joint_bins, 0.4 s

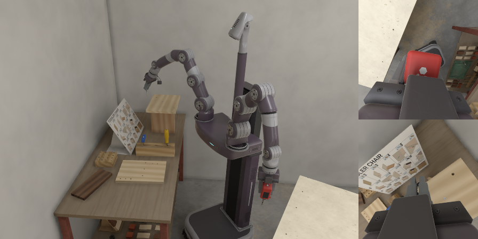R joints 63 27 -9 101 6 32 -9, 300 -644 1161, 26 -42 -87, -85 -53 -1, 8. L joints 86 12 24 123 0 21 -35, 82 474 970, 0 0 -100, 77 -64 0, 46. Torso joints 749. Base. Camera 920 1270 1908, -38 -81 -45, -91 42 0

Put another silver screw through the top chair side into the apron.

164 141 132 115 143 124 101 1 128 128 128 128 128 128 128 97 128 128 128 128
